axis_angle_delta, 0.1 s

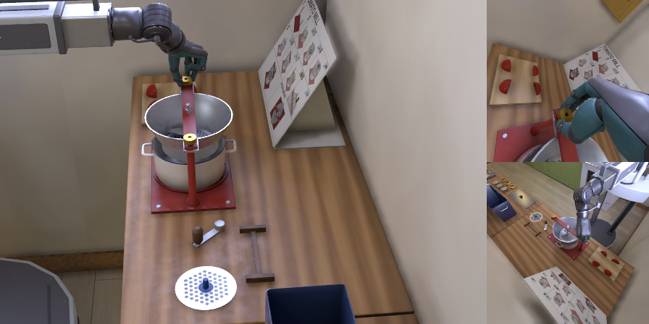R 675 2 198, -1 0 -100, 73 68 0, 20, tips 16 29 122, 24 63 122, 7 65 122, -8 30 72, -16 31 62. Base. Camera 460 -1678 1142, 17 80 -58, 98 -21 0

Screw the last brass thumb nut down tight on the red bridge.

position: 0.0 0.1 0.0; rotation: -0.01 -0.01 -1.00 27.4; gripper: 0.5; thumb: 0.3 3.0 -1.4; index: -0.3 -1.4 -0.4; middle: -0.2 -1.4 -0.6; ring: 0.0 -0.1 -0.4; little: 0.0 -0.1 -0.3
base: 0.0 0.0 0.0
